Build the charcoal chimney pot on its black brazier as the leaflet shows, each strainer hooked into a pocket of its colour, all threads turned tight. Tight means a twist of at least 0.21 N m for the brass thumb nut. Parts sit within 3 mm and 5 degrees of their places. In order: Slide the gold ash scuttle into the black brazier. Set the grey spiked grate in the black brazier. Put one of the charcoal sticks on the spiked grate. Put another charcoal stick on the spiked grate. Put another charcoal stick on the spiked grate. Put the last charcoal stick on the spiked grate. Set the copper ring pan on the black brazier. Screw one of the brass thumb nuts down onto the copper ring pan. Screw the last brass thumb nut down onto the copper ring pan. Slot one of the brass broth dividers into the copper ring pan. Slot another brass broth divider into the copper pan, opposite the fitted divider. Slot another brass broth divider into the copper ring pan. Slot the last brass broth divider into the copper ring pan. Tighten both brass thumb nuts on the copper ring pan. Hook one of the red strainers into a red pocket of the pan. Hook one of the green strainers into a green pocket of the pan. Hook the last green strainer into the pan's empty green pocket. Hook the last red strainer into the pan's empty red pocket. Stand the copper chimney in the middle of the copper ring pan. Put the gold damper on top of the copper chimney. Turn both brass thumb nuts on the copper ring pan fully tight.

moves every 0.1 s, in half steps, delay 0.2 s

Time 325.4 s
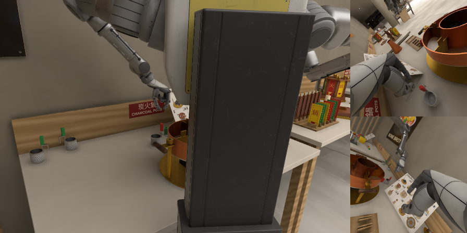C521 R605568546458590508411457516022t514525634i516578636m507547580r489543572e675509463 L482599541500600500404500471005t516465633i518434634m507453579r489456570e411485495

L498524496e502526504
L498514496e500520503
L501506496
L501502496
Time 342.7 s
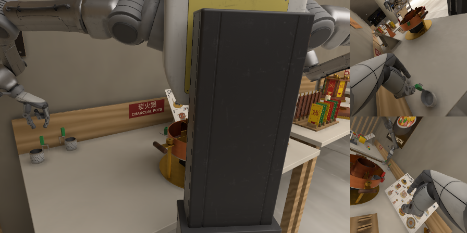C521 R605568546458590508411457516022t514525634i516578636m507547580r489543572e675509464 L356606492500600500406500466014t515471634i516428636m507453580r490457571e374501437

L500552503e508560509
L502550501e508556509
L502544501502500501500e509548505
L501536498e508542503
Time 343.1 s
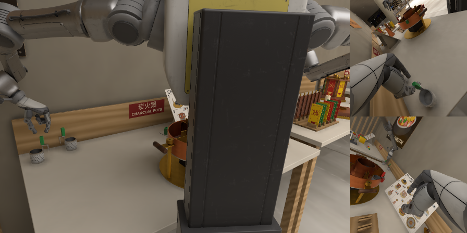C521 R605568546458590508411457516022t514525634i516578636m507547580r489543572e675509464 L355614493501600500406501467014t515471634i516428636m507453580r490457571e375509439

L501520496e505526504
Le502510504
hold
hold
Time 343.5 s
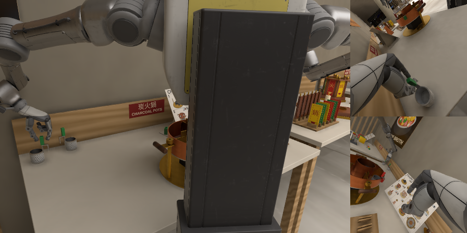C521 R605568546458590508411457516022t514525634i516578636m507547580r489543572e675509464 L356622493501600500406501467014t515471634i516428636m507453580r490457571e376518440

Lt500497500i500504500
Lt501496500i501506500
Lt501496500
L501498498t501496500i501506500
Li500506500
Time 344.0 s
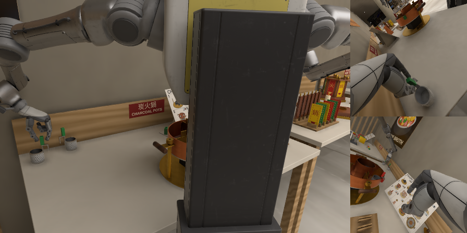C521 R605568546458590508411457516022t514525634i516578636m507547580r489543572e675509464 L355622493500600500406501467011t515469634i516431636m507453580r490457571e376517439

Lt500497500i500506500
Lt501497501i501506500
Lt500494498i501508497
Lt502479492i504521490m500500497r500499498
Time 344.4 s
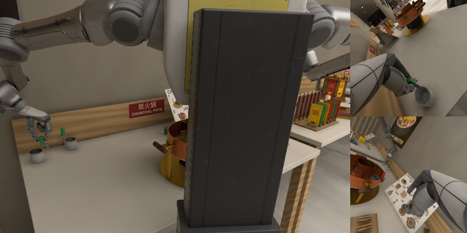C521 R605568546458590508411457516022t514525634i516578636m507547580r489543572e675509464 L355622493500600501406500467004t516465634i517437636m507453580r490457571e376517439

Lt504465483i507533481r500500497
L501498498t505461481i508536479m500500496r500500497
Lt505462481m500500497r500500497
L501494498t505463481m500500497r500500497e500506497
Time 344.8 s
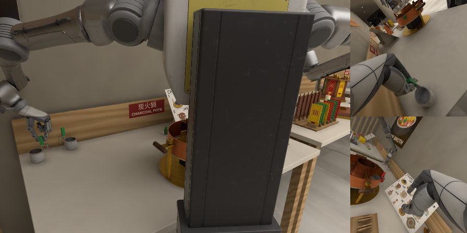C521 R605568546458590508411457516022t514525634i516578636m507547580r489543572e675509464 L355622493500600500406500467001t516464634i517440635m507453578r490456570e376517440

L503488500t505463481m500500497r500500497e499502489
L504474498500502500500t505463482m500500497r500500497
L506458499t505464482m500500497r500499497
L512440504500502500500t505464482m500500497r500499497
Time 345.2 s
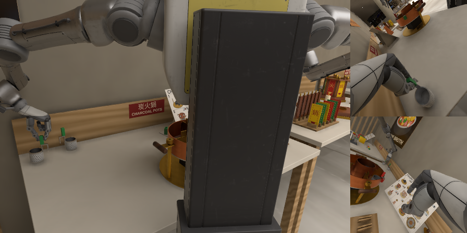C521 R605568546458590508411457516022t514525634i516578636m507547580r489543572e675509464 L356621493500600501406501467000t516463633i517440635m507452574r490456566e376518438

L519422508500504500500t505463482m500500497
L527410511500506500500t505463482m500500497r499499498
L537404514500506500500t505463482m500499497
L548404520500506500500t505463482r499499499
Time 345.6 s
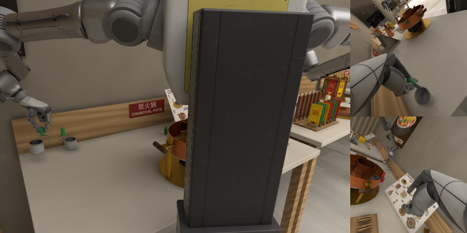C521 R605568546458590508411457516022t514525634i516578636m507547580r489543572e675509464 L357612494500600500405500469001t516463633i517440635m507452571r490456563e373508434

L557408524500506497500t505463482r500498499
L565414530500506497500t505463482e504448495
L571422533500506500500t505463482
L577428535500506500500t505463482
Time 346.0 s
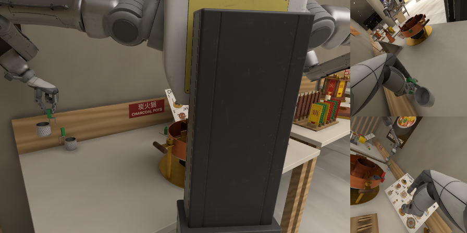C521 R605568546458590508411457516022t514525634i516578636m507547580r489543572e675509464 L367590498500600500404500474001t516463633i517440635m507451568r489454561e372494429

L584436535500506497500t505463482
L589442536500508497500t505463482
L591450536501508498500t505463482
L594456535501506498500t505463482
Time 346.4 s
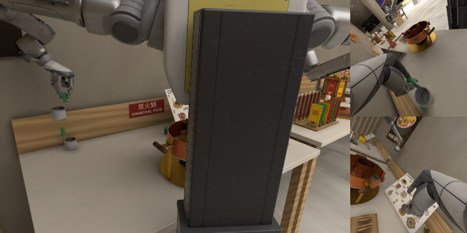C521 R605568546458590508411457516022t514525634i516578636m507547580r489543572e675509464 L383575506500600500402500478001t516463633i517440635m507451568r489453560e373486428

L597462535500506500500t505463482
L601466533500506500500t505463482
L602474531501506498500t505463482e505512542
L603480527500506497500t505463482e507514546
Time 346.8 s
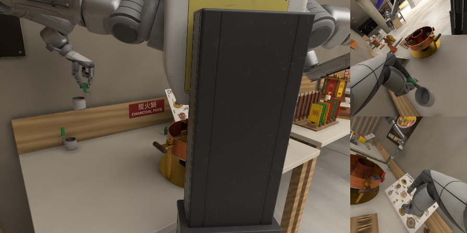C521 R605568546458590508411457516022t514525634i516578636m507547580r489543572e675509464 L403565514499600500401499483001t516463633i517440635m507451568r489453560e374485432

L606484524501506498500t505463482e509516550
L606488520501506498500t505463482e511520551
L607492515501506498500t505463482e515520559
L585496511501506498500t505463482
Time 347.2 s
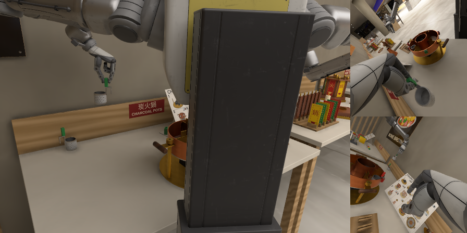C521 R605568546458590508411457516022t514525634i516578636m507547580r489543572e675509464 L422561520500600500401500487001t516463633i517440635m507451568r489453560e375488441

L543496503t505463481
Lt505463481
Lt505463482
Lt505463482
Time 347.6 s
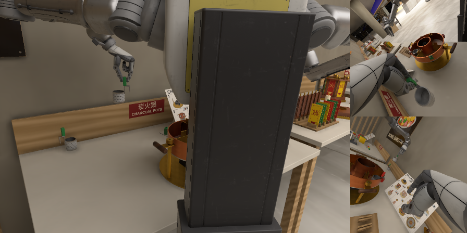C521 R605568546458590508411457516022t514525634i516578636m507547580r489543572e675508464 L442560524500600500400500491001t516463633i517440635m507451568r489453560e377491449

Lt505463482
Lt505463481
L498500499t505463481
L497500498t505463481
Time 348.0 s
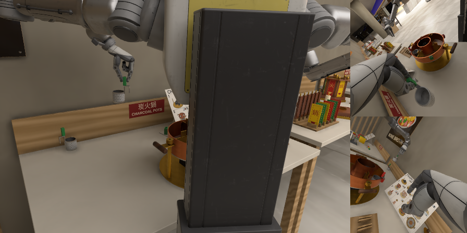C521 R605568546458590508411457516022t514525634i516578636m507547580r489543572e675508464 L442560523500600500400501491001t516463633i517440635m507451568r489453560e377491449

Lt505463481
Lt505463482
Lt505463482
L507498498t505463482
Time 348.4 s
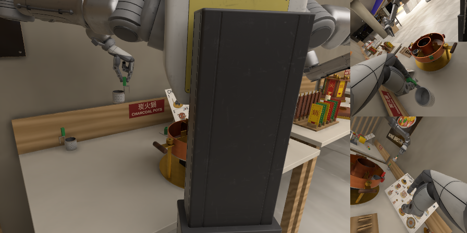C521 R605568546458590508411457516022t514525634i516578636m507547580r489543572e675508464 L442560524501600500400501491001t516463633i517440635m507451568r489453560e377491449

L547500501499502502500t505463481
L589500503499504502500t505463481
L611500500500506500500t505463481
L613500494500506500500t505463482
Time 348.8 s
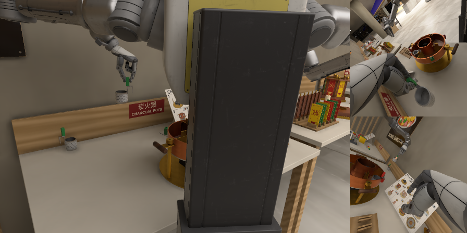C521 R605568546458590508411457516022t514525634i516578636m507547580r489543572e675508464 L445560524500600500400500492001t516463633i517440635m507451568r489453560e378492451

L611498488502506501500t505463482e532514566
L609498481503506500500t505463481
L607498477501506498500t505463481
L605498473500506497500t505463481
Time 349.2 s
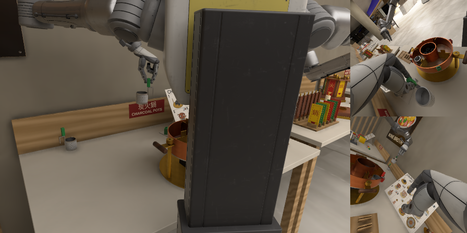C521 R605568546458590508411457516022t514525634i516578636m507547580r489543572e675509464 L472561523499600500400499497001t516463633i517440635m507451568r489453560e383496464

L604498467501506498500t505463481
L604500461501506498500t505463481
L603498459501508498500t505463481
L600498456501508498500t505463482
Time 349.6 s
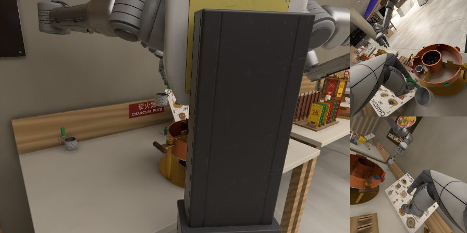C521 R605568546458590508411457516022t514525634i516578636m507547580r489543572e675509463 L495561517499600500400499501001t516463633i517440635m507451568r489453560e392500477

L598498452501506498500t505463482e565520560
L598498449500506497500t505463481e573522559
L596498445498506499500t505463481
L594500444501506498500t505463481
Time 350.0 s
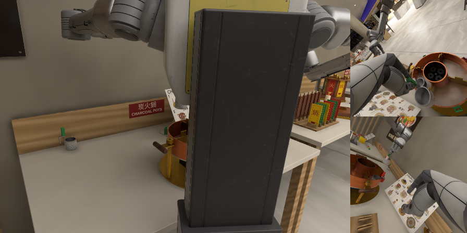C521 R605568546458590508411457516022t514525634i516578636m507547580r489543572e675509463 L516561509499600500400499506001t516463633i517440635m507451568r489453560e405506491

L593500443501506498500t505463481
L593502443501506498500t505463481
L591508442500506500500t505463481
L588514442500506497500t505463481
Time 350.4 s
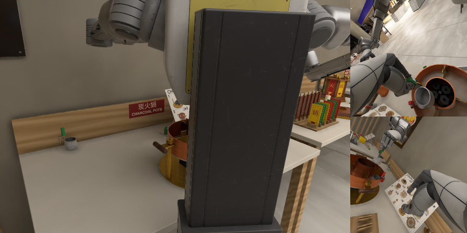C521 R605568546458590508411457516022t514525634i516578636m507547580r489543572e675508464 L537561497499600500401499511001t516463633i517440635m507451568r489453560e422512502

L576522448500506497500t505463481
L563532455501506498500t505463481
L544538466t505463481
L528538477501502498500t505463481
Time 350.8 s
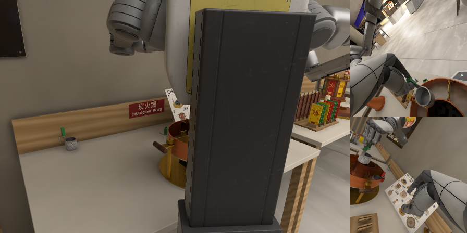C521 R605568546458590508411457516022t514525634i516578636m507547580r489543572e675508464 L555565486499600500401499515001t516463633i517440635m507451568r489453560e443520509

L513534487t505463481
L503526492498502499500t505463481
L499516494t505463481
L498508499t505463481
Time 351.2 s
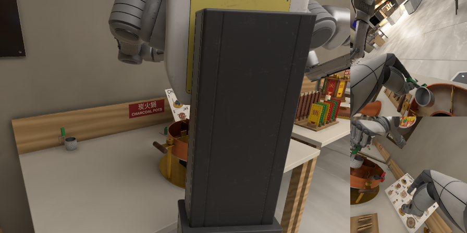C521 R605568546458590508411457516022t514525634i516578636m507547580r489543572e675508464 L561573482499600500401499517001t516463633i517440635m507451568r489453560e451528509

L498504499t505463481
Lt505463481
Lt505463481
Lt505463481
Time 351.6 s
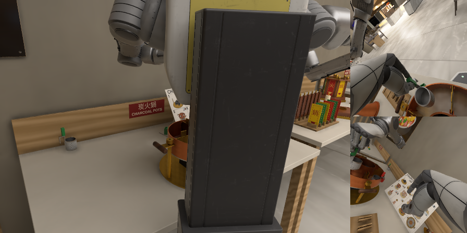C521 R605568546458590508411457516022t514525634i516578636m507547580r489543572e675508464 L561575482500600499401500517001t516463633i517440635m507451568r489453560e451530508

Lt505463481
Lt504463481
Lt504463481
Lt504463481
Lt504463481
Lt504463481
Lt504463481
Lt504463481
L498510496501498498500t504463481
L498532496501498496500t504463481
L500552497501498493500t504463481
L498560499t504463481
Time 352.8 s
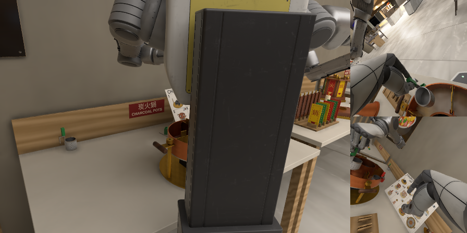C521 R605568546458590508411457516022t514525634i516578636m507547580r489543572e675508464 L561576482500600499401500517001t516463633i517440635m507451568r489453560e451531508

L498556499t504463481
L498544499t504463481
L498536499t504463481
L497530498t504463481
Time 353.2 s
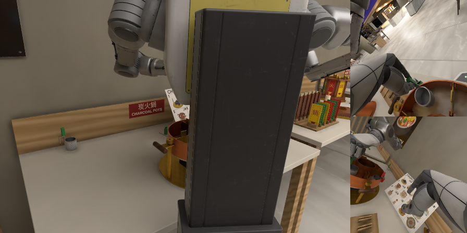C521 R605568546458590508411457516022t514525634i516578636m507547580r489543572e675508464 L562588482503600499401503516001t516463633i517440635m507451568r489453560e449541503

L498522496t504463481
Lt504463481
Lt504463481
Lt504463481
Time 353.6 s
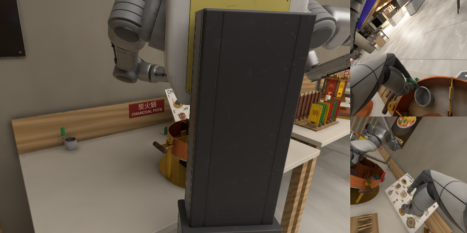C521 R605568546458590508411457516022t514525634i516578636m507547580r489543572e675509464 L562595482503600499401503516001t516463633i517440635m507451568r489453560e449545501

Lt504463481
Lt504463481
L498500499t503475490i505525489
L498502499t500494498i501506498
L497504498t500501500i500499500
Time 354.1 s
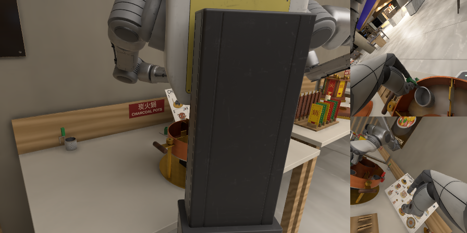C521 R605568546458590508411457516022t514525634i516578636m507547580r489543572e675509464 L562595482503600500401503516001t516463633i517440635m507451568r489453560e449545501

hold
Lt500500499
Lt500500499i500500499
L500492497t500503499i500497499
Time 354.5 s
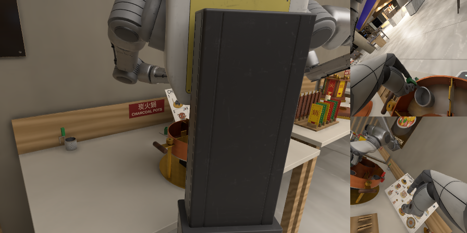C521 R605568546458590508411457516022t514525634i516578636m507547580r489543572e675509464 L562596482503600500401503516005t516465634i517437636m507451568r489453560e449546500

L500476497t499504500i499493499m500502503r500502504
L498462496t499504501i499493500m500501504r500503507
L497462498t500501502i499496501m500501508r500503507
L498468499t500499501m500499505r500501506
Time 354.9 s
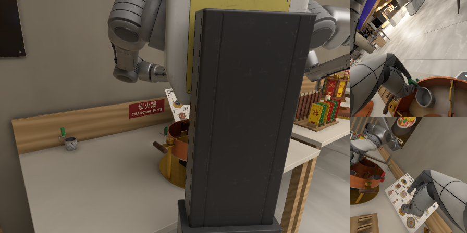C521 R605568546458590508411457516022t514525634i516578636m507547580r489543572e675509464 L562594482503600500401503516008t516467633i517435635m507452568r489453561e449544501

L498478499m500500503r500501504
L498486499i500501500m499500502r500500503
L497492498m499500502
Lm500500502
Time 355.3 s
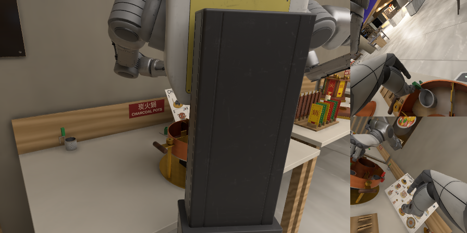C521 R605568546458590508411457516022t514525634i516578636m507547580r489543572e675509464 L562587482503600500401503516011t515468634i516430636m507452575r489456570e449540503

Lm500500502r500500501
Lm500500502
Lm500500502
Lm500500502
L493494499500498500500t500503500i500498500m500500502
L475486509500496500500
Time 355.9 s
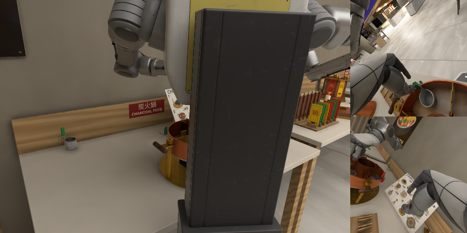C521 R605568546458590508411457516022t514525634i516578636m507547580r489543572e675509464 L562587482503600500401503516010t515468634i516430636m507453579r489456571e449540503

L452482519500492500500i500498500
L425484531500490500500
L408492540500488500500
L400496544500486500500
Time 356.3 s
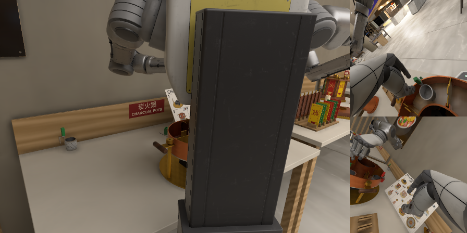C521 R605568546458590508411457516022t514525634i516578636m507547580r489543572e675509464 L557584485503600500401503513014t515471634i517429636m507453580r489456572e444538503

L398498543500486500500
L398498543499486502500
L398500543500486503500
L398500540500486503500
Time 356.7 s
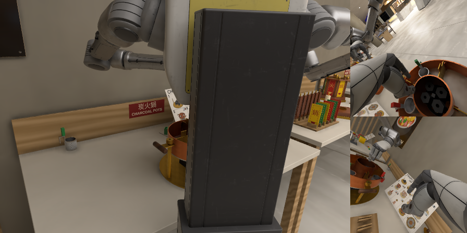C521 R605568546458590508411457516022t514525634i516578636m507547580r489543572e675509464 L537583494504600500400504503014t515471634i517428636m507453580r489456572e422532496

L398500537500486500500
L396498539500486500500
L396498536500486503500
L396500533500486503500
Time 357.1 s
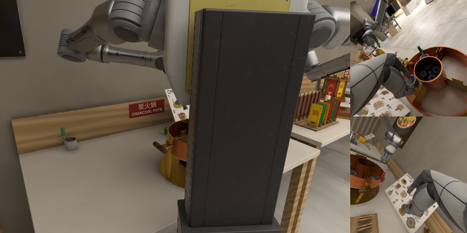C521 R605568546458590508411457516022t514525634i516578636m507547580r489543572e675509463 L512583504503600500400503491014t515471634i517428636m507453580r489456572e403523485

L395500530500486500500
L394498529500486500500e453442443
L394498526499486502500e459438448
L393500523500486503500
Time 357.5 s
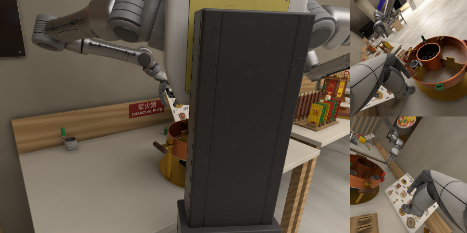C521 R605568546458590508411457516022t514525634i516578636m507547580r489543572e675509464 L493583510503600500402503482014t515471634i517428636m507453580r489456572e389512472

L393500520500486503500
L391498519500486500500
L392500515500486500500
L391498514499486502500
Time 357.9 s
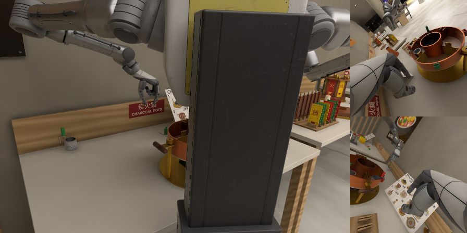C521 R605568546458590508411457516022t514525634i516578636m507547580r489543572e675509463 L467583517502600501404502471014t515471634i517428636m507453580r489456572e381501459

L390498511499486502500
L390500508499486502500
L391500504500486503500e491476465
L390500501500488503500
